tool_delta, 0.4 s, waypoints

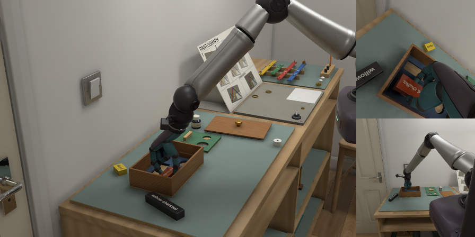R -43 713 1251, 22 96 -18, -86 28 43, 20, tips 15 24 124, 15 72 125, 6 45 63, -10 42 56, -22 42 51. Base. Camera 768, -1 40 92, 100 2 0

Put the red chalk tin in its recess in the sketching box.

R499502503497493500485t501510498i501490498m500499500r500500500l501499500 B500500500
